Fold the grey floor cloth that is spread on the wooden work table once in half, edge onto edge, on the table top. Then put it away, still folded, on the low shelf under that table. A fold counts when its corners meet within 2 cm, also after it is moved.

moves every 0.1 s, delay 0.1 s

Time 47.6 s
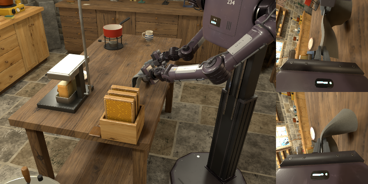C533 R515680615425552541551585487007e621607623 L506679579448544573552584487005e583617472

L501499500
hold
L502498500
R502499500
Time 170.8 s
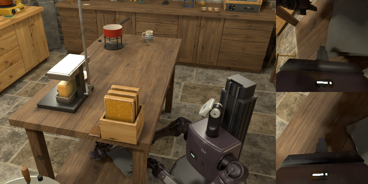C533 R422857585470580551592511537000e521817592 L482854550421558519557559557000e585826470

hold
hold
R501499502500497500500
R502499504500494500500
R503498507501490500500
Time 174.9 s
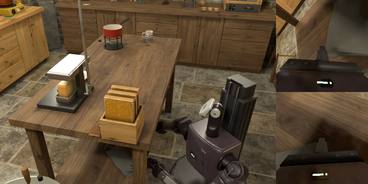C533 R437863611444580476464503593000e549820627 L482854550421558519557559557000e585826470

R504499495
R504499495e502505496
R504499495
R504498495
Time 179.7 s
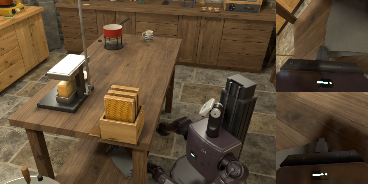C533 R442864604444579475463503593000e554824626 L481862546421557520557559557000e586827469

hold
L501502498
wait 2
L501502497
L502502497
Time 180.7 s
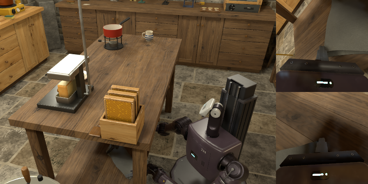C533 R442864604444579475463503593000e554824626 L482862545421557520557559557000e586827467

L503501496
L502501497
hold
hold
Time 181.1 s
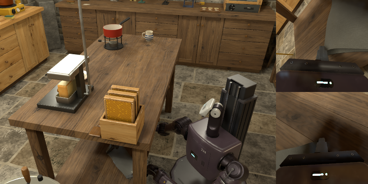C533 R442864604444579475463503593000e554824626 L483863544421558520557559557000e587827466

hold
L501501498
L502501497
L503501497
L503501497
L502502497
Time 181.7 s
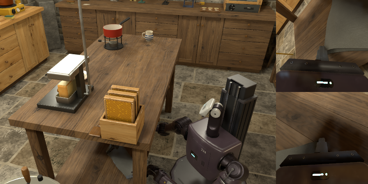C533 R442864604444579475463503593000e554824626 L484863543421558520557559557000e588827465

L502502497
hold
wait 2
L501500499
L501498499
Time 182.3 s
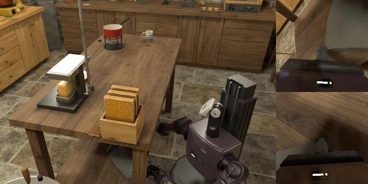C533 R442864604444579475463503593000e554824626 L484863542421557520557559557000e588828464

L501494499
L500489500
L500485503
L500483505
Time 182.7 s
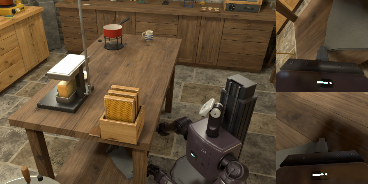C533 R442864604444579475463503593000e554824626 L484860542421558519557559557000e588827464

L501485504
L501489503
L500495501
L500498500
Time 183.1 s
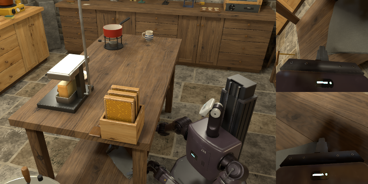C533 R442864604444579475463503593000e554824626 L484854544421558519557559557000e587827465

hold
hold
R501499500
R501498500
R500495501
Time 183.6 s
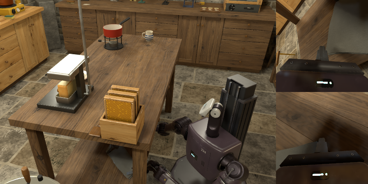C533 R442864604444579475463503593000e554824626 L484854544421558519557559557000e587827465

R500491503
R500486508
R501484512
R501483514
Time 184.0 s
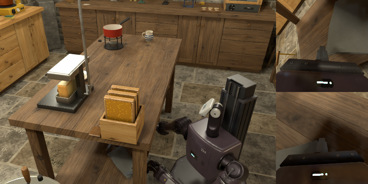C533 R442860607444579475463503593000e553822627 L484854544421558519557559557000e587827465

R501484514
R501487511
R501492507
R500496503
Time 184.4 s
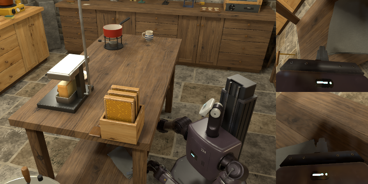C533 R442854612444579475463503593000e552819630 L484854544421558519557559557000e587827465

hold
hold
hold
R503496501501500501500 L503495500
R506492503502500503500 L506489501
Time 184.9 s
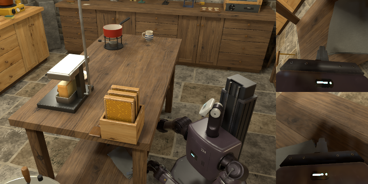C533 R442854613444579475463503593000e552818630 L484854544421558519557559557000e587827465

R511487506503500505500 L511480502
R516484508503500506510 L516475502500500500510
R523485511504501507509e530508504 L518475502500500500509
R530488513504501507523e539504508 L518480501500500500523
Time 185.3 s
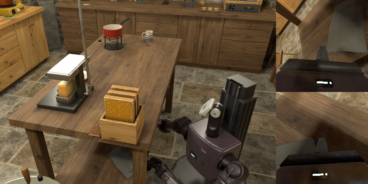C533 R448848616438575479463495593000e563822632 L490845545421558520557559557000e589828464

R536491515503500506500 L517485499
R541493516503500506527 L517489498500500500532
R543495516503500505500e549506495 L517491498
R543496516503500505527e551499496 L517492498500500500521
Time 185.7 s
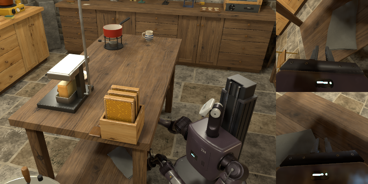C533 R463845622431571483464488593023e578825632 L497840544421558520557559557030e591829462

R543495516503500505500 L517493498
R544495517503500505514 L517492498500500500515
R543495517503500505500 L517492498
R543496516503501505515 L517492498501500500514
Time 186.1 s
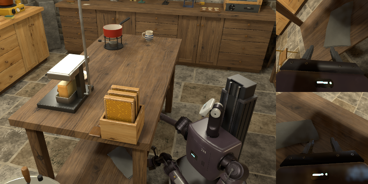C533 R482843630426566487466481592064e600825627 L504836544421558520558559557065e593831460

R543496516503501505500 L517492498
R543496516503500506515 L516492497500499500514
R543496516502500506500e532498469 L517492498
R543495516502500505514e527497471 L517491498500500500515
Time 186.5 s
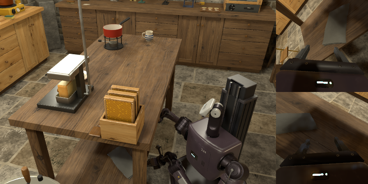C533 R501841637421560490469473591093e619825615 L512833543421558520557559557092e596832457

R541495516503500504500 L516492498
R537496514503500504503 L514493498500500500503
R528497510502500504500 L511495498
R518498507 L507497499
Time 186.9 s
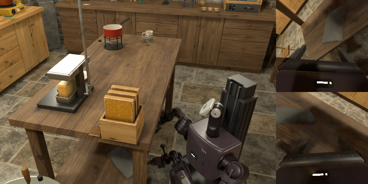C533 R519840644417555493471467590110e630822603 L519830542421558520557558557109e598832456

R508499503500500501500 L503498500
L501499500
hold
hold
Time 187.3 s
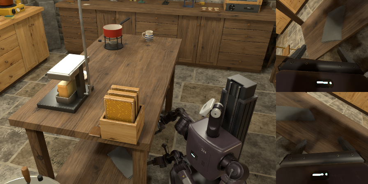C533 R524839646415553493472466590110e633821600 L521829542421558520557558557109e598832455

R500499500
hold
hold
hold
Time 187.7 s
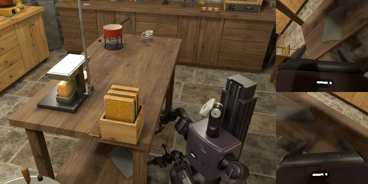C533 R524839646415553493472466590110e633821600 L520829542421558520557558557109e598832455

hold
hold
hold
hold
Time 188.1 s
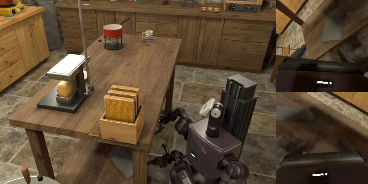C533 R524839646415553493472466590110e633821600 L520829542421558520557558557109e598832455

done
